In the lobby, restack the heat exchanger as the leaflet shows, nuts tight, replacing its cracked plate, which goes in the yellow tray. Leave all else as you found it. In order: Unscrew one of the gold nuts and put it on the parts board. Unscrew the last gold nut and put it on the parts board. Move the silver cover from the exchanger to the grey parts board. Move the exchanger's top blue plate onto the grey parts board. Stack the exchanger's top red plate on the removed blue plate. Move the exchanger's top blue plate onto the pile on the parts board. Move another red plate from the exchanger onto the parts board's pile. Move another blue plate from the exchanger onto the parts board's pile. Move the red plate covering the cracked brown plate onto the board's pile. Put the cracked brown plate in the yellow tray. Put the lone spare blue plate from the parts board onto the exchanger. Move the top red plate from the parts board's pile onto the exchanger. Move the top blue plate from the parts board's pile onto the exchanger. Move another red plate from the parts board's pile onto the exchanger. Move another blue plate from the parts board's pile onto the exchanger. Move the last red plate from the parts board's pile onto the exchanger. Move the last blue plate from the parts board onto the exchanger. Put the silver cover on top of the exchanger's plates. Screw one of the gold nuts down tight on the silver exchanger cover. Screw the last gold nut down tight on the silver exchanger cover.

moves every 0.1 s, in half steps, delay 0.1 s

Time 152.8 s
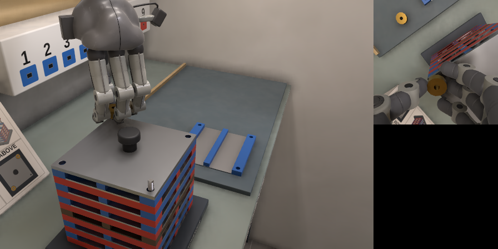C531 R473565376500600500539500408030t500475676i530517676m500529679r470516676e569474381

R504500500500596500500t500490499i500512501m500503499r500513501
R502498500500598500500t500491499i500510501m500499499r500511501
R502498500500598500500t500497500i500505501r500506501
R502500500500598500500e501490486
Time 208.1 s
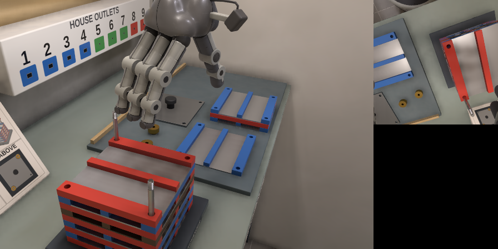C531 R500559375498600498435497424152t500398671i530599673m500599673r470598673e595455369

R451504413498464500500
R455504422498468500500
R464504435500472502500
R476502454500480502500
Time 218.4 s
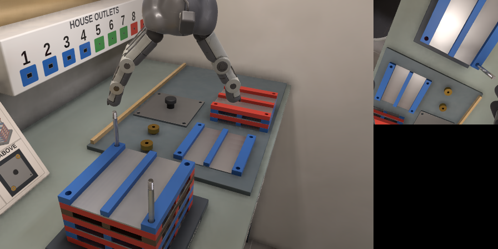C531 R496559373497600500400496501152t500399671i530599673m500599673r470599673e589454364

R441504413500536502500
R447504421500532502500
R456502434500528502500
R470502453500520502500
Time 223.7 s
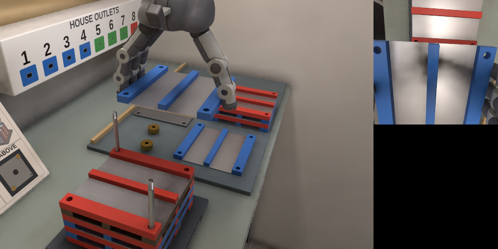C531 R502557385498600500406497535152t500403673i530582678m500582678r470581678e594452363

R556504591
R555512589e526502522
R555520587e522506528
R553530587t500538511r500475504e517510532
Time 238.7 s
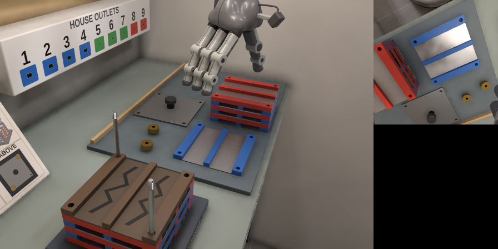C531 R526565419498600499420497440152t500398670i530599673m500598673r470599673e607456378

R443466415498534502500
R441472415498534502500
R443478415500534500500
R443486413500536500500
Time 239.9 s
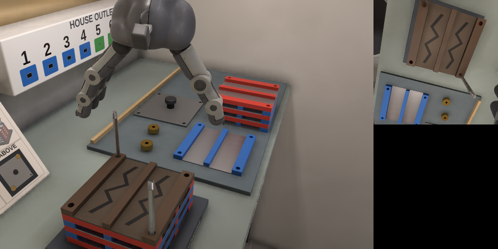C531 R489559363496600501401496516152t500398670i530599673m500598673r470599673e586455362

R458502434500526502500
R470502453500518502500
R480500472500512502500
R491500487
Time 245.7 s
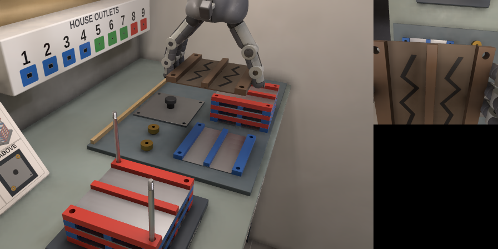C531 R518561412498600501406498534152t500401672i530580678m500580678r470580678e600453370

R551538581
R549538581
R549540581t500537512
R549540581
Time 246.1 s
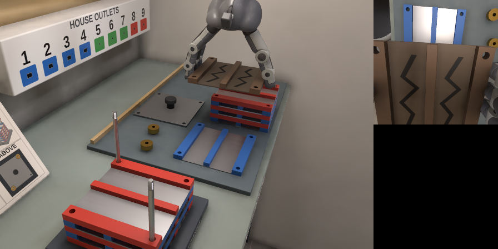C531 R530571433498600501406498534152t500401672i530580678m500580678r470579678e603459381

R551538583
R550540577e516528546
R544544570e516530546
R532546553e509528537
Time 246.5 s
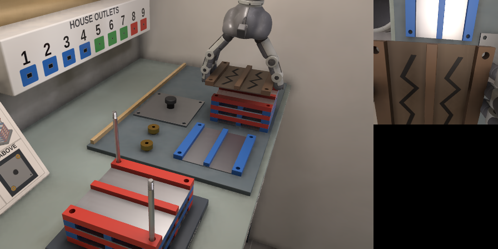C531 R540579449498600501406498534152t500400672i530580678m500579678r470579678e605463389

R518546530502500500500e502524526
R507536513
R504522502t500528510i500484503m500482503r500482503
R500510500t500509504i500495501m500494501r500494501
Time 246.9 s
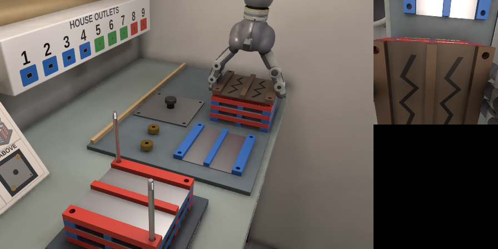C531 R544589457498600501406498535152t500400672i530580678m500579678r470579678e606469396

R500500500t500499500i500501500m500501500r500501500
Rt500498499i500502500m500502500r500502500
Rt500498499i500503500m500503500r500503500
Rt500497498i500504500m500504500r500504500
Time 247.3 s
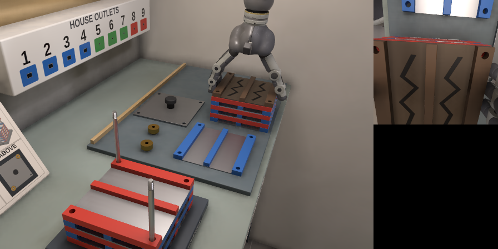C531 R545590457498600502406498535152t500397670i530583678m500583678r470582678e606469396

Rt500492494i500515496m500516496r500516496
Rt500495496i500515495m500516495r500516495
Rt500500499m500512496r500512496
Rt500505503
Rt500506504i500502499
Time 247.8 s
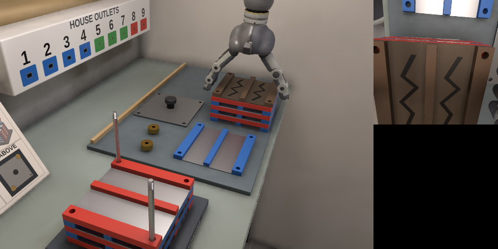C531 R545590457498600502406498534152t500393667i530597674m500598674r470597674e606469396

hold
hold
hold
R500490500
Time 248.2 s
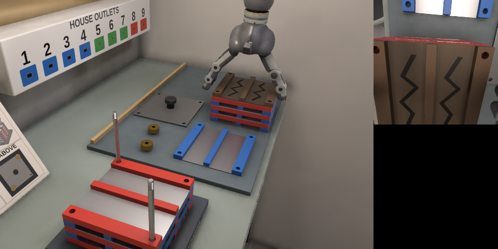C531 R545590457498600502406498535152t500398670i530598673m500599673r470599673e605469396

R500478500
R502458498
R508446497t500504502i500497502m500496503r500497502
R527454490500500502500t500511505i500489505m500488505r500489505
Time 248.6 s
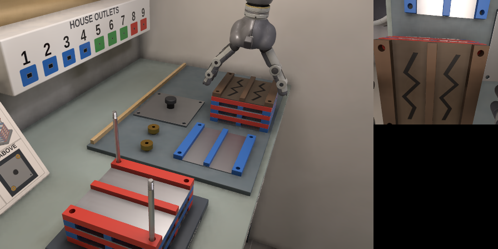C531 R545583457498600502406497534152t500399671i530598673m500599673r470599673e607466392

R544472484m500487505r500489505
R541484486500502502500i500490503m500488503r500490503
R525492488i500489501m500488501r500490501
R510498495498500500500t500503501i500487500m500488500r500487500
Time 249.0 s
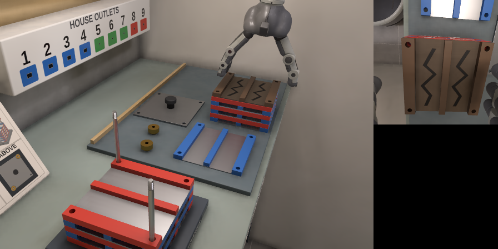C531 R553577454496600502406496535152t500408675i530587678m500585678r470587678e612461386

R504500498t500504501i500488500m500489500r500488500
Rt500511500i500488500m500490499r500488500
Rt500512500i500488500m500489500r500488500
Rt500511500i500489500m500489500r500488500
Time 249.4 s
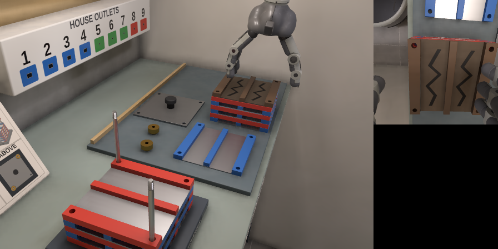C531 R554577454496600501406496535131t500416676i530571678m500570678r470572678e612461386

Rt500510499i500495500m500495500r500495500
Rt500510500i500496500m500496500r500496500
Rt500510500i500498500
Rt500506500i500499500m500499500r500499500
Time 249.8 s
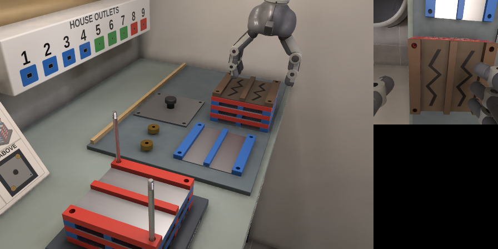C531 R554577454496600501406496535112t500428676i530563678m500563678r470563678e612461386

R502506504t500508501i500494500m500494500r500494500
R503516508t500503500i500499500m500499500r500499500
R505530514t500508500i500496500m500496500r500496500
R507542517t500502499i500502500m500503500r500502500
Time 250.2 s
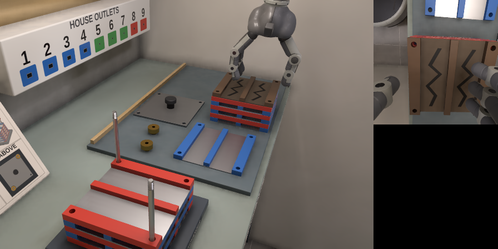C531 R554579455496600501406496535102t500434677i530559678m500559678r470560678e612462388

R505544512m500502500
R501534506
R500520502m500501500
hold
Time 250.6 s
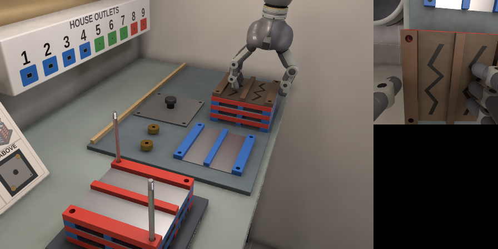C531 R555588457496600501406496535101t500436676i530561678m500561678r470561678e611466393

Ri500501500m500501500
Rt500502500i500499500m500499500r500499500
Rt500510500i500491500m500491500r500491500
Rt500512500i500488500m500488500r500488500
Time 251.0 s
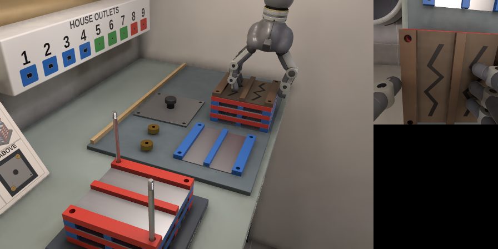C531 R555588457495600502406495535100t500437676i530561678m500561678r470561678e612466393

R502504498t500499500i500488500m500488500r500488500
Rt500498500i500488500m500488500r500488500
Ri500488500m500488500r500488500
R502504498498500498500i500488500m500488500r500488500
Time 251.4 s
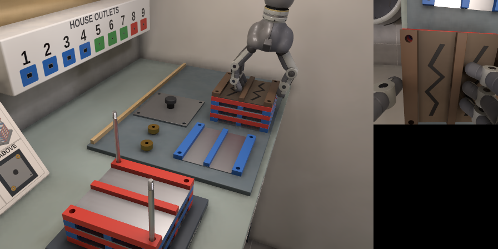C531 R555588458495600502406495535086t500438676i530548678m500547678r470547678e612465393

Ri500488500m500488500r500493500
Rt500510500i500498500m500498500r500498500
R502506498t500527499i500494499m500494499r500493499
Rt500541495i500488498m500488498r500487498
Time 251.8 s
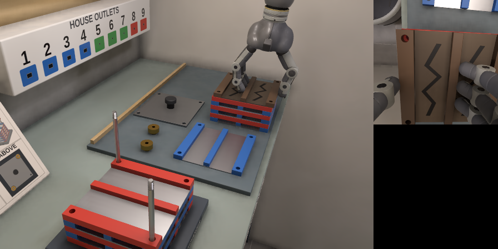C531 R555588457495600502406494535082t500438676i530543678m500543678r470543678e612465393

Rt500542494i500484497m500484497r500483497
Ri500481497m500480497r500480497
Ri500480497
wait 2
R500502500
R500496500498500498500
R500486498500500500500
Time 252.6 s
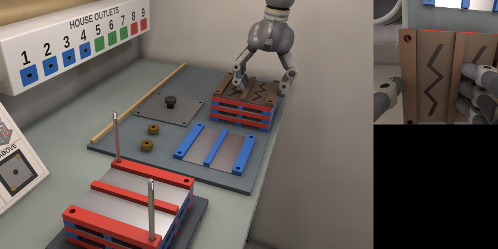C531 R555588457495600502406494535080t500440676i530544678m500544678r470544678e612465392

R500476498
R500476498502500502500e511492493
R500480500
R502486500
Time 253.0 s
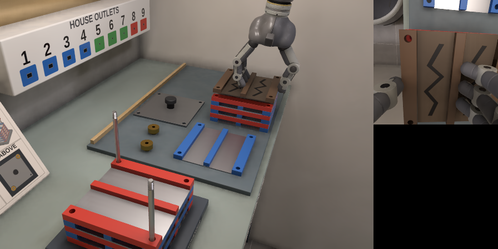C531 R555584457493600503406493535080t500441676i530544678m500544678r470544678e614463390

hold
R498498500
hold
hold
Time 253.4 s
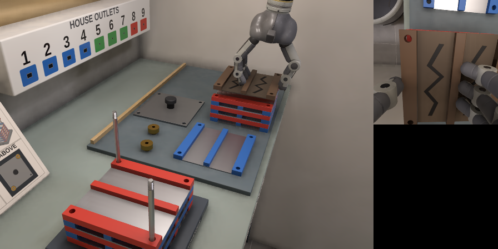C531 R555582457493600503406493535080t500441676i530544678m500544678r470544678e614463390

R497496494
R493492485
R486486471
R478480456
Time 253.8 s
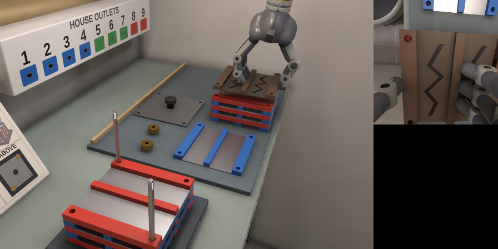C531 R554581455493600503407493535080t500441676i530544678m500544678r470544678e614461388

R469472441
R462466426
R457462416
R455460414
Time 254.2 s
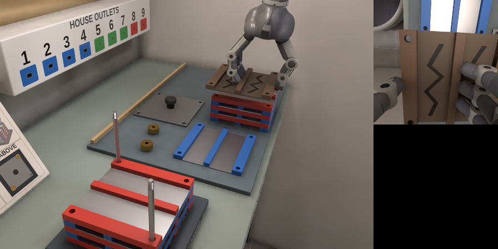C531 R548576443493600503407493535080t500441676i530544678m500544678r470544678e612457380

R453460414
R455460412
R456458410
R455458414
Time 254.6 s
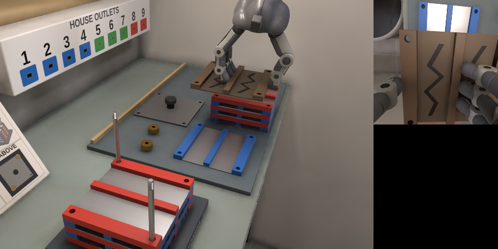C531 R538567423493600503406493535080t500441676i530544678m500544678r470544678e610450366

R453462412
R451466411
R452474407498500500500
R452482407
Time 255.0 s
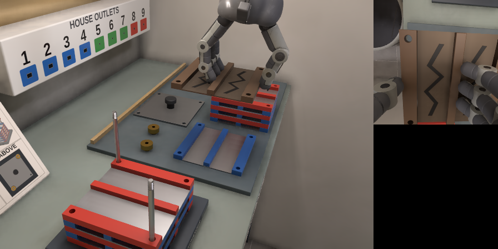C531 R527558401494600503407493535080t500441676i530544678m500544678r470544678e608446352

R452490407e493498485
R452494407
R452498407
R450498405
